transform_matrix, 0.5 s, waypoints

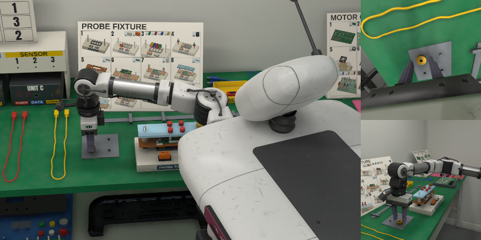R 786 254 38, 0 0 -100, 97 -25 0, 38. Camera -642 568 1205, 74 -32 -60, -37 -93 3
matrix: 0.253 0.967 0.000 0.786 0.967 -0.253 0.000 0.254 0.000 0.000 -1.000 0.038; gripper: 0.038

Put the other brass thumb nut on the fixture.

matrix: 0.372 0.928 0.001 0.786 0.928 -0.372 0.001 0.255 0.002 0.000 -1.000 0.019
